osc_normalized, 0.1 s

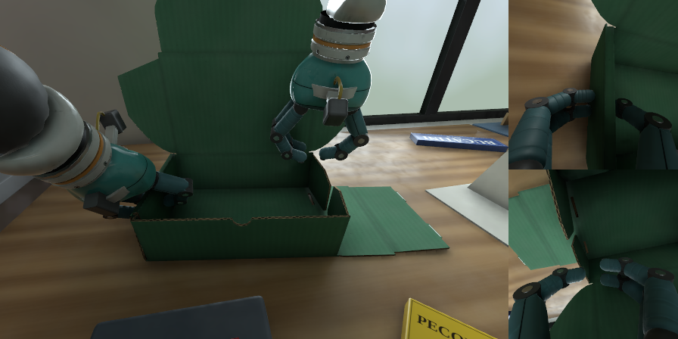R 500 -136 90, 25 -1 -97, 23 97 5, 18, tips 0 -19 129, 12 17 130, -12 16 131. L 494 92 27, 55 -22 -80, -9 -98 20, 7, tips 0 16 129, 12 -6 129, -12 -9 130. Base. Head -7 29. Camera 197 -11 247, 86 -11 -49, -13 -99 0

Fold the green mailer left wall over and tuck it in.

[0.000, 0.000, 0.000, 0.000, 0.000, 0.000, 0.72, 0.000, 0.000, 0.000, 0.000, 0.000, 0.000, 0.000, 0.000, 0.000, 0.000, 0.000, 0.000, 0.000, 0.000, 0.000, 0.99, 0.000, 0.000, 0.000, 0.000, 0.000, 0.000, 0.000, 0.000, 0.000, 0.000, 0.000, 0.000, 0.000, 0.000]
